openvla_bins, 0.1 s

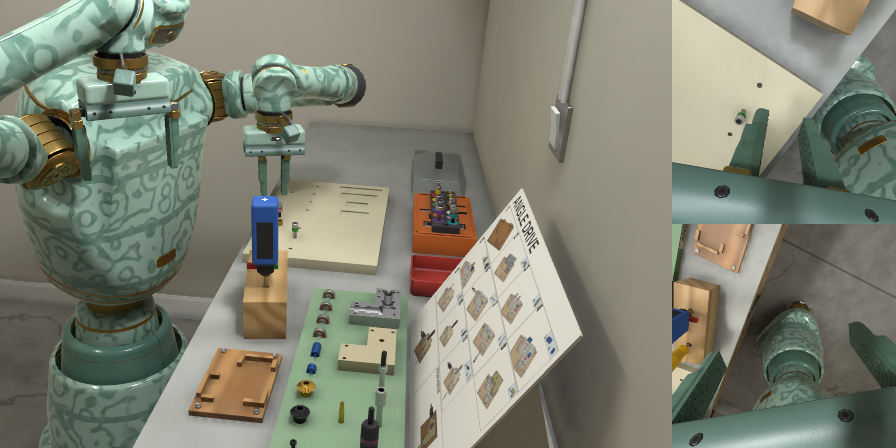R -287 -83 952, -3 92 40, -85 18 -49, 110. L -120 -68 1317, -3 92 40, -98 6 -21, 28. Base. Camera 631, 4 -91 -40

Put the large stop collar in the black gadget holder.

128 128 128 128 128 128 255 128 128 128 128 128 128 65 121 146 122
